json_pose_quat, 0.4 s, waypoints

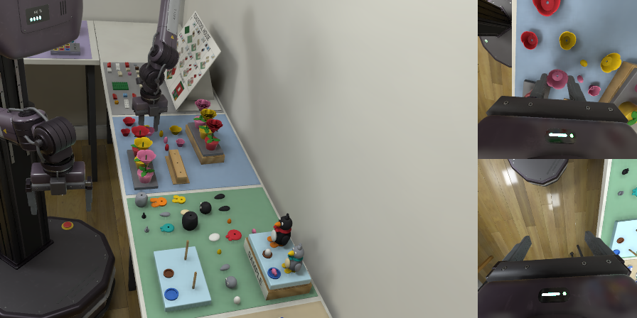R 389 -223 174, 0 0 -100, 71 71 0, 110. L 226 312 63, 0 0 -100, 53 85 0, 40. Base. Camera 1048 -773 975, -32 74 -59, 85 49 16
{"right": {"position": [0.389, -0.223, 0.174], "rotation": [0.002, -0.383, -0.924, 0.000], "gripper": 0.110}, "left": {"position": [0.226, 0.312, 0.063], "rotation": [0.001, -0.277, -0.961, 0.002], "gripper": 0.040}, "base": [0.000, 0.000, 0.000]}

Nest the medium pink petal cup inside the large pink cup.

{"left": {"position": [0.248, 0.285, 0.144], "rotation": [0.000, -0.266, -0.964, 0.003], "gripper": 0.039}}
